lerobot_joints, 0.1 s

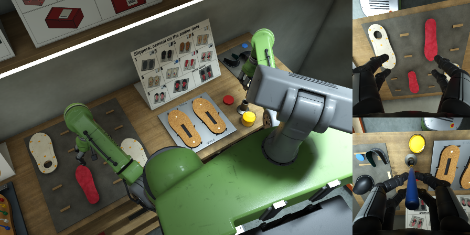R joints 13 -3 83 34 61 -148 -53, 533 -298 184, 2 1 -100, -20 98 0, 9, tips 18 -11 146, 18 14 146, -18 6 145, -18 -4 145. L joints 30 -24 93 48 109 161 -11, 420 390 182, 0 -1 -100, -1 100 -1, 96, tips 19 56 147, 18 -56 146, -18 -56 147, -18 56 147. Torso joints 759. Base. Camera -146 271 1192, 51 -18 -84, -33 -94 0
{"right_j1.pos": 13.0, "right_j2.pos": -2.6, "right_j3.pos": 82.7, "right_j4.pos": 34.0, "right_j5.pos": 61.4, "right_j6.pos": -148.5, "right_j7.pos": -53.3, "right_grip.pos": 7, "right_thumb_x.pos": 18.3, "right_thumb_y.pos": -10.9, "right_thumb_z.pos": 146.1, "right_index_x.pos": 18.4, "right_index_y.pos": 14.0, "right_index_z.pos": 145.7, "right_middle_x.pos": -18.4, "right_middle_y.pos": 6.5, "right_middle_z.pos": 145.4, "right_ring_x.pos": -18.4, "right_ring_y.pos": -3.7, "right_ring_z.pos": 145.4, "left_j1.pos": 29.8, "left_j2.pos": -23.6, "left_j3.pos": 93.0, "left_j4.pos": 48.0, "left_j5.pos": 108.6, "left_j6.pos": 161.4, "left_j7.pos": -10.7, "left_grip.pos": 76, "left_thumb_x.pos": 18.7, "left_thumb_y.pos": 56.0, "left_thumb_z.pos": 146.5, "left_index_x.pos": 18.4, "left_index_y.pos": -55.8, "left_index_z.pos": 146.4, "left_middle_x.pos": -18.4, "left_middle_y.pos": -56.1, "left_middle_z.pos": 146.6, "left_ring_x.pos": -18.4, "left_ring_y.pos": 56.3, "left_ring_z.pos": 146.6, "t1.pos": 759.0, "forward.pos": 0.0, "left.pos": 0.0, "turn_left.pos": 0.0}

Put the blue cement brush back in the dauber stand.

{"right_j1.pos": 13.1, "right_j2.pos": -3.2, "right_j3.pos": 80.9, "right_j4.pos": 35.7, "right_j5.pos": 59.9, "right_j6.pos": -147.1, "right_j7.pos": -54.8, "right_grip.pos": 0, "right_thumb_x.pos": 18.4, "right_thumb_y.pos": 4.9, "right_thumb_z.pos": 138.3, "right_index_x.pos": 15.4, "right_index_y.pos": -9.0, "right_index_z.pos": 134.7, "right_middle_x.pos": -18.4, "right_middle_y.pos": -15.5, "right_middle_z.pos": 133.5, "right_ring_x.pos": -18.4, "right_ring_y.pos": 18.0, "right_ring_z.pos": 132.5, "left_j1.pos": 29.8, "left_j2.pos": -23.6, "left_j3.pos": 93.0, "left_j4.pos": 48.0, "left_j5.pos": 108.6, "left_j6.pos": 161.3, "left_j7.pos": -10.7, "left_grip.pos": 76, "left_thumb_x.pos": 18.7, "left_thumb_y.pos": 56.2, "left_thumb_z.pos": 146.5, "left_index_x.pos": 18.4, "left_index_y.pos": -56.1, "left_index_z.pos": 146.4, "left_middle_x.pos": -18.4, "left_middle_y.pos": -55.8, "left_middle_z.pos": 146.7, "left_ring_x.pos": -18.4, "left_ring_y.pos": 56.6, "left_ring_z.pos": 146.6, "t1.pos": 758.9, "forward.pos": -0.1, "left.pos": -0.2, "turn_left.pos": 0.0}
